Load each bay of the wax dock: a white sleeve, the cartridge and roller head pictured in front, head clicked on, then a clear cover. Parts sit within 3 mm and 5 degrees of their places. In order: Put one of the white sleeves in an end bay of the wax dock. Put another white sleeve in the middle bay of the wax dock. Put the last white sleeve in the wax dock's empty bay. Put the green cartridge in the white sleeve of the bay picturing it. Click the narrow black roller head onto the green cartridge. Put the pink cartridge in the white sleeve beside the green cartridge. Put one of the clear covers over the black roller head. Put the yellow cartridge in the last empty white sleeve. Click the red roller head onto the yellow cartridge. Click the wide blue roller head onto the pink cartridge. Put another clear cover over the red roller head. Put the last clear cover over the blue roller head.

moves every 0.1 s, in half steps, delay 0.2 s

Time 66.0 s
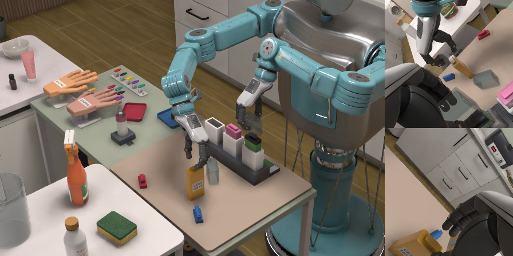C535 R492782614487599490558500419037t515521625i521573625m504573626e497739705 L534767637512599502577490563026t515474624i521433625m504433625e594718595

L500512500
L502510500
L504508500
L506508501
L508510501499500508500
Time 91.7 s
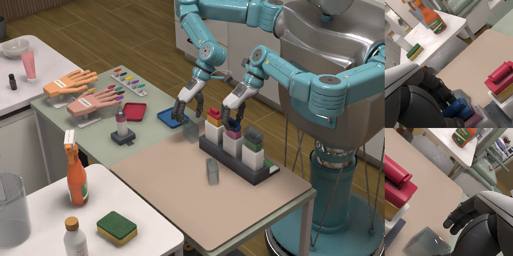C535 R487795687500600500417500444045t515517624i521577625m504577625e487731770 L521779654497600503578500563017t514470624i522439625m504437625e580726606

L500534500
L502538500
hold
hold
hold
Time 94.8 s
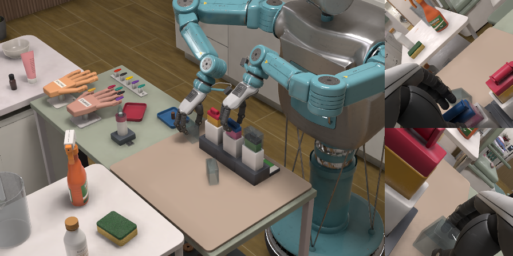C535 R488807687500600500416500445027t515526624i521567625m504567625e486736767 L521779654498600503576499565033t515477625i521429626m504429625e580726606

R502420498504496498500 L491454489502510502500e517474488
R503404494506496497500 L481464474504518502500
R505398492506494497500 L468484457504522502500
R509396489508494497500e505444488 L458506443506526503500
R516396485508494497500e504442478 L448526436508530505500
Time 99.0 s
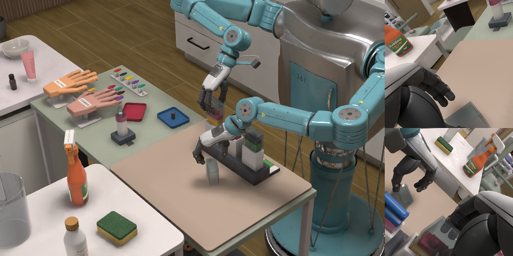C535 R507774671499600501423500437027t516526624i521566625m504567625e486715746 L504795633497599516599500516045t515483625i521423626m504423625e594743593

R498528498 L500544500t501492500i500506500m500505500
R500522498t501512497i499492498m501496498 L500540502i500507500m500505500
R500512500t500504499i500497499m500498499 L500522500t500495500i500507500m500505500
R500504500t500499500i500501500m500501500 L500508500t500495500i500507500m500505500
Rt500499500i500501500 Lt499500500i500502500m500505500
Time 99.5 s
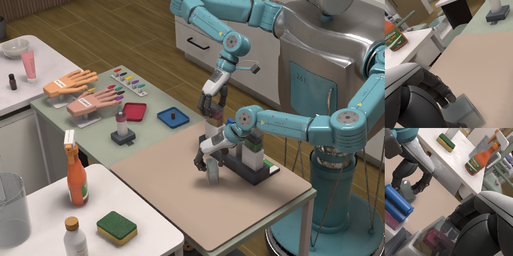C535 R507779671499600501423500437027t516525624i521567625m504567625e485718745 L505803633498598517599499516033t516477625i521429626m504428625e594746594

Rt500499500i500502500m500502500 Li500501499m500505500
Rt500498500i500502500m500503500 Lt500494498i500506498m500501499
Rt500495500i500505500m500506500 Lt501486497i500510498m500502499
Ri500505500 Lt502480495i500513497m500504498
Rt500497500i500504500
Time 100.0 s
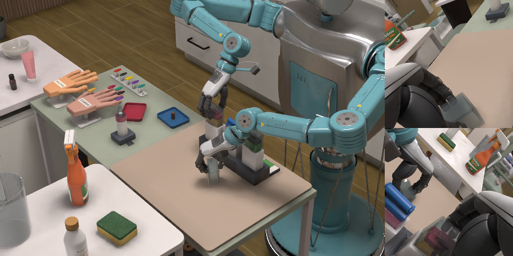C535 R507780671499600501423500437032t515523624i521569625m504570625e485718745 L505804633498598517599499516028t515476625i521433625m504433626e594747594

Li499513496m500505498
hold
hold
hold
hold
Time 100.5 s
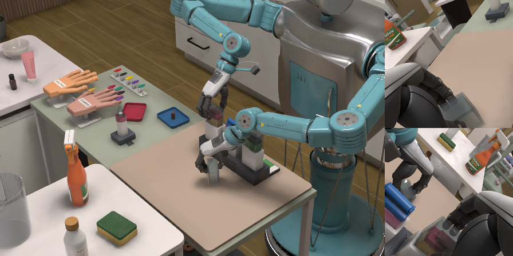C535 R507780671499600501423500437041t515519624i521574625m504574625e485718745 L505804633498598517599499516026t515474624i521434626m504432625e594747594

R500482500 L500478500500498500500
R500460502e505472513 L500452500498494498500
R493442505 L500422502498486496500
R485436511 L503402506499478494500
R465446525500500498500 L505390511499472492500e483428508
R446458539 L509388515497470492500e482422514
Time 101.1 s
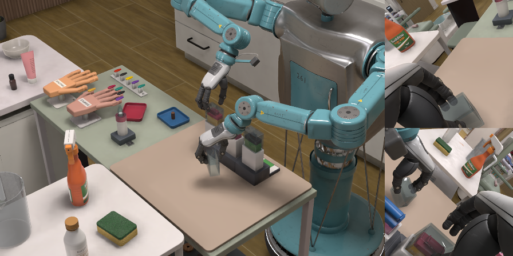C535 R506771671499600501423500437041t515519624i521574625m504574625e486714748 L505792633498599517597498523026t515474625i521434626m504432625e593742594

R426476551498500498500 L515392526497470492500e480426522
R418488556 L525402535499472492500e481434524
R422500554 L532430545501476492500e481444526
R433504547 L537456554501478492500
R455508532 L542474561501480492500
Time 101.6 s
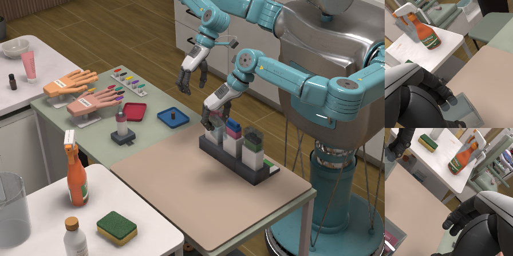C535 R490763683500600500423500437041t515519624i521574625m504574625e488716767 L509765639501599515588492547026t515474625i521434626m504432625e589724598

R476512518 L544484563499484494500
R491508505 L532498545500488496500
R498504502 L516510524
L505512509500498498500
hold
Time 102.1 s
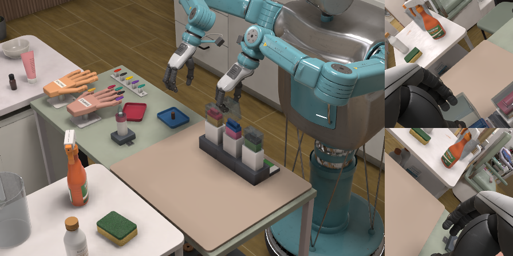C535 R481765689500600500423500437041t515519624i521574625m504574625e491721778 L519760653503599516579488560026t515474625i521434626m504432625e585716604

hold
hold
Lt503481495
hold
L500502498502498500500
L500506496506496501500
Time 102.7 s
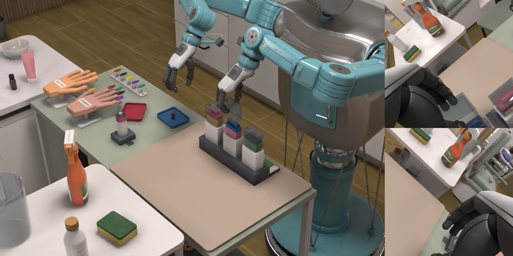C535 R481765689500600500423500437041t515519624i521574625m504574625e491721778 L519762654504599515579487560026t515474625i521434626m504432625e584716605

L500508496506496501500
L500510498504496500500
L500512500
L500512500500500500500
L500512500
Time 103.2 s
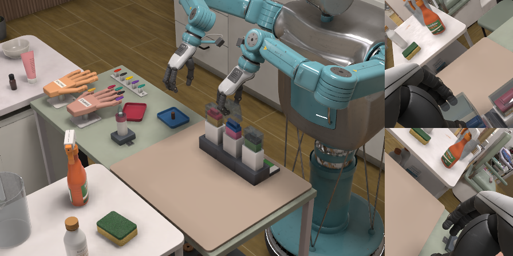C535 R481765689500600500423500437041t515519624i521574625m504574625e491721778 L519763653503598519577486562026t515474625i521434626m504432625e584718603

L500512500
L500512502
L500512500
L504510500
L506508501
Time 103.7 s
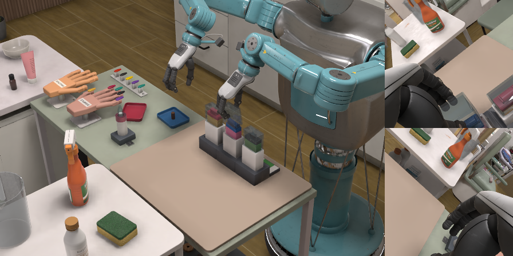C535 R481765689500600500423500437041t515519624i521574625m504574625e491721778 L519766653503598519577485562026t515474625i521434626m504432625e584720603

L508508501499500508500
L510508501498500516500
L510510501498500518500
L508510501496500516500
L504512500497500512500
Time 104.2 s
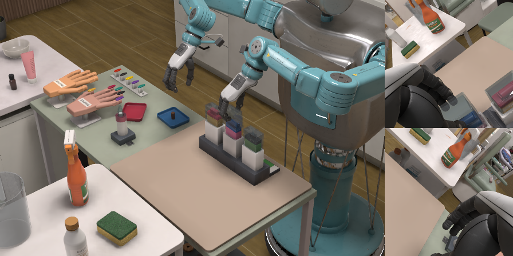C535 R481765689500600500423500437041t515519624i521574625m504574625e491721778 L521769653498598518578490562026t515474625i521434626m504432625e586721601

L502512500e504498496
L502508500e502498498
L500502502
hold
L500500500
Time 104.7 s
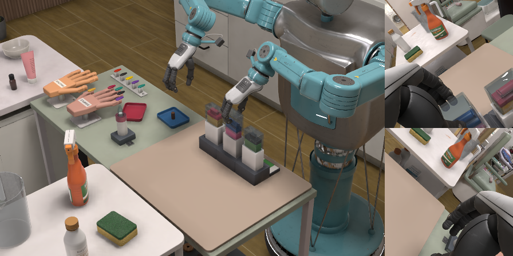C535 R481765689500600500423500437041t515519624i521574625m504574625e491721778 L521771653489598517578498562026t515474625i521434626m504432625e587722600

hold
L500504500
L500514500
L498524500500498500500
L500528500500496500500
L500522500t502487497i499509498m500503499
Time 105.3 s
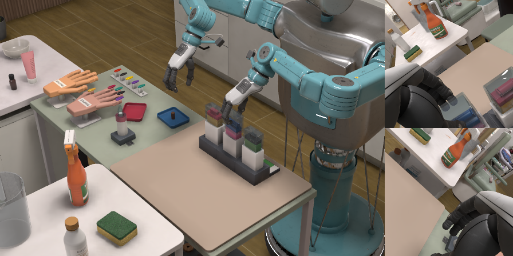C535 R481765689500600500423500437041t515519624i521574625m504574625e491721778 L521773654489598517578498562026t515474625i521434626m504432625e587723600

L500512500500498500500t500496500i500503500m500501500
Lt500501500i500499500m500499500
Lt500501500i500499500m500499500
Lt500501500i500498500m500498500
Lt500502500i500498500m500497500
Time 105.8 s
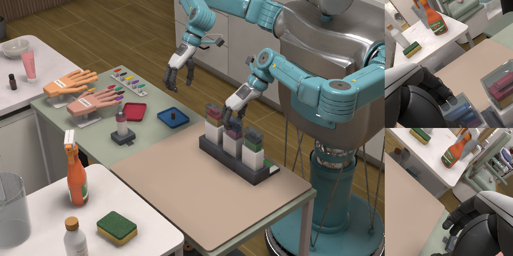C535 R481765689500600500423500437041t515519624i521574625m504574625e491721778 L521777654489598517577498564029t515476625i521433626m504432625e586726600

Lt500506499i500493499m500494500
Lt500505499
Lt500503500
hold
hold
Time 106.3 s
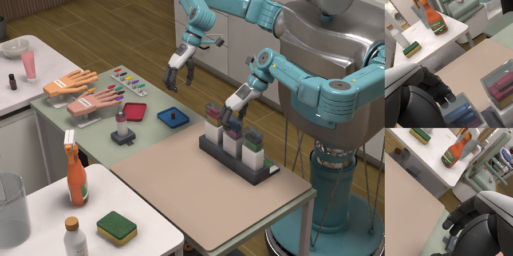C535 R481765689500600500423500437041t515519624i521574625m504574625e491721778 L521777653489598516577498564040t515481624i521427625m504426625e586726600

Lt500499500
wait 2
L500486500t500503500i500497500m500497500
L500466500t500509500i500491500m500491500
L500444502492500495500t500509500
L498428504485500490500e487438529
L497422506481500486500m500498500
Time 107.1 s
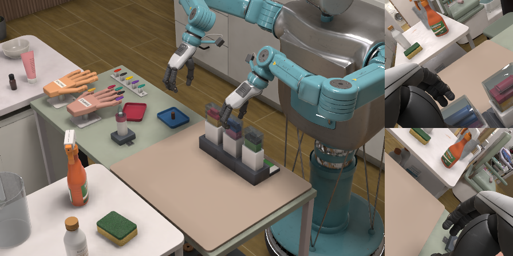C535 R481765689500600500423500437041t515519624i521574625m504574625e491721778 L521774653489598516577498564048t515485625i521421625m504421625e586724600

L498426504481500486500
L498444502485500490500
L500462502490500495500
L500482500
L500494500
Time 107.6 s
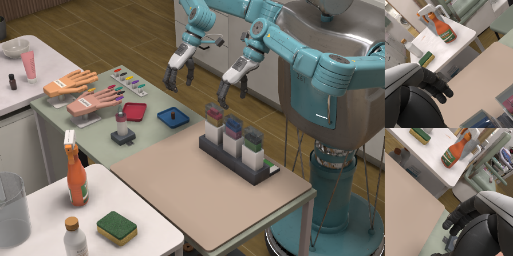C535 R481765689500600500423500437041t515519624i521574625m504574625e491721778 L521756654499600502577500564059t515491625i521416625m504416625e583710608

hold
hold
hold
hold
hold
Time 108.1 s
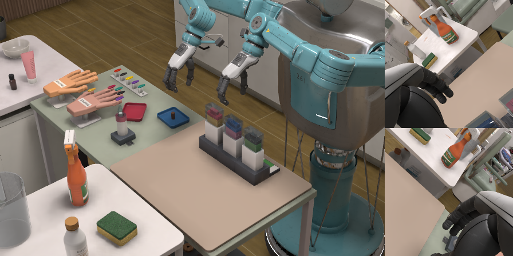C535 R481765689500600500423500437041t515519624i521574625m504574625e491721778 L521754654500600500577500564059t515491625i521416625m504416625e583709609

hold
hold
hold
hold
hold
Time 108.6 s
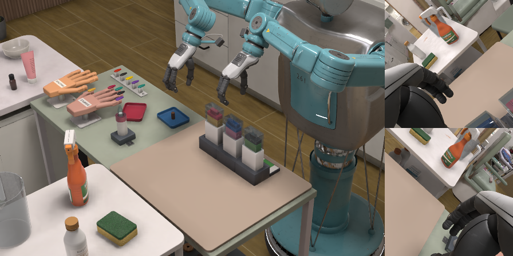C535 R481765689500600500423500437041t515519624i521574625m504574625e491721778 L521754654500600500577500564059t515491625i521416625m504416625e583709609

done
